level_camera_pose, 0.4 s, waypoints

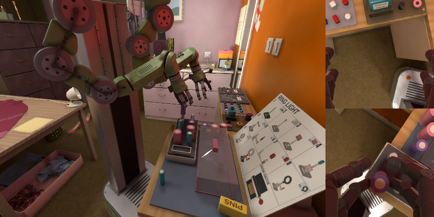R 116 339 739, 38 91 13, 34 -1 -94, 22, tips 18 -19 146, 18 19 147, -18 20 147, -18 -20 147. L 262 345 896, 39 91 -17, -46 4 -88, 126, tips 18 74 147, 18 -74 147, -18 -74 147, -18 74 147. Base. Camera 495, -1 45 89, 100 3 0
R529585435538591513534499406022t500500500i500500500m500500500r500500500 L565586474539591483454504412126t500500500i500500500m500500500r500500500 B500500500

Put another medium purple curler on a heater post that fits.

R529596435539591513534500406025t500498501i500502500m500492498r500507498
